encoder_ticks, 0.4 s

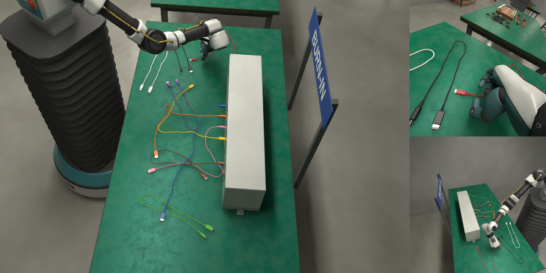R joints 25 32 56 69 -80 -58, 451 -382 32, -19 23 -95, 75 66 0, 13, tips 17 27 107, 17 67 108, 6 43 74, -10 40 66, -21 39 60. Torso joints 439. Base. Camera -666 -1230 1344, 47 33 -82, 62 -79 3
2329,2411,2684,2837,1141,1383,13,17,27,107,17,67,108,6,43,74,-10,40,66,-21,39,60,439,0,0,2048

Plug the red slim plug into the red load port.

2271,2403,2747,2835,1177,1428,13,17,27,106,17,68,108,6,43,73,-10,40,66,-21,39,60,439,0,0,2048
